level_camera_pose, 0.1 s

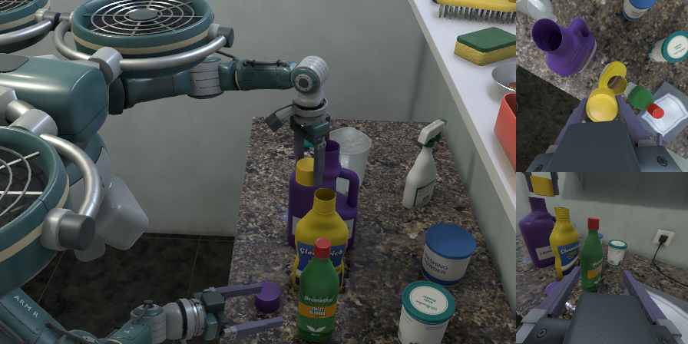R 13 817 707, 87 26 41, 43 -1 -90, 80. L 106 684 951, 4 100 3, 55 0 -84, 52. Camera 1007, 0 58 81, 100 0 0
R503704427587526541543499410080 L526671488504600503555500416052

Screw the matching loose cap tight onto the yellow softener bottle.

L532669484505600503557500418044
